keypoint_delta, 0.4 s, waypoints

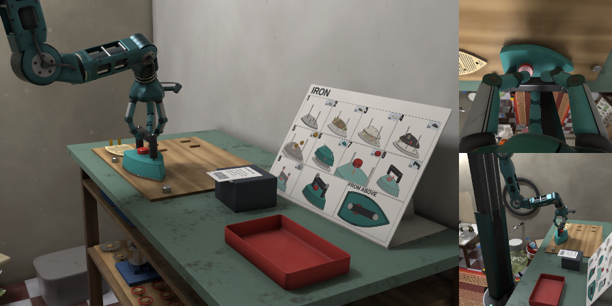R -222 319 1371, 0 100 0, 0 0 -100, 26, tips 0 -19 150, 16 9 150, -22 13 152. Base. Camera 440, 0 26 96, 100 -1 0

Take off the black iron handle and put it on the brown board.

R499427500500501484500501515t500508496i488493493m519489490 B500500500
